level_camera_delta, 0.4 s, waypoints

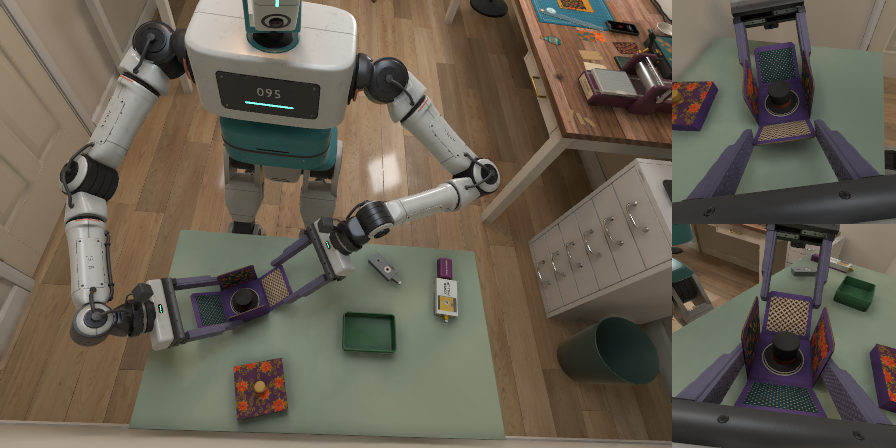R -145 826 243, 80 50 34, 39 0 -92, 96. L -27 808 292, -69 67 -28, -38 0 92, 82. Base. Camera 861, 10 87 48, 99 -11 0

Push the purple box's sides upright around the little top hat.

R500500500500500500509 L500500500500500500497 B500500500
